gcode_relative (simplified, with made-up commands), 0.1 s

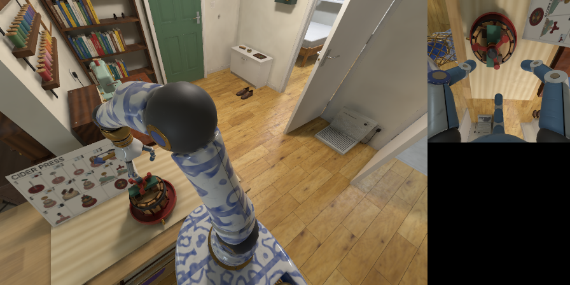R 455 164 323, 4 2 -100, 91 -41 3, 88, tips 0 -53 146, 45 26 146, -45 26 147. Base. Camera 5 109 856, 55 -36 -75, -55 -83 0

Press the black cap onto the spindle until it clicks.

G91 G1 X11.3 Y-21.3 Z8.3 A0.0 B0.0 C0.0 S89.0
